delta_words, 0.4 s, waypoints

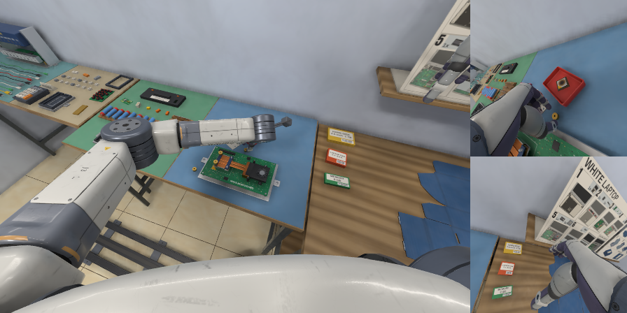R 416 197 325, 0 100 0, 73 0 68, 96, tips 15 -12 123, 21 106 124, 4 106 125, -13 107 122, -28 104 102. L 44 529 439, 0 100 0, 41 0 -91, 13, tips 15 -27 124, 15 -67 125, 6 -43 74, -10 -40 66, -22 -39 59. Base. Head -5 54. Camera 564, 0 81 59, 100 0 0

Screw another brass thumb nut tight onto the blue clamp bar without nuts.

R right 0 L down 19 tipaway 0 open 1t500500500i500499500m500500499r500500500l500500500 B500500500
